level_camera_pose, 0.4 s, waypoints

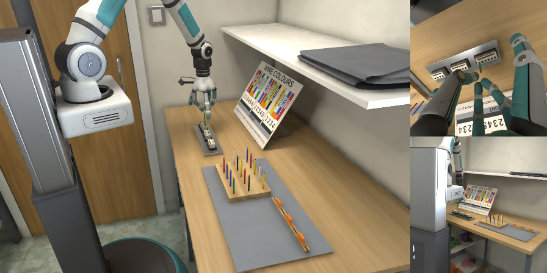R -22 494 1177, 0 100 1, 89 -1 45, 8, tips 0 -12 146, 90 -29 145, 7 10 147, -8 10 147, -90 -29 145. Base. Camera 630, -2 48 88, 100 4 0
R495623544500600501589499545008t500500500i500500500m500500500r500500500l500500500 B500500500

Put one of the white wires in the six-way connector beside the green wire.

R501617525500600500592500538022t500493500i521493486m504506500r497505500l480493486
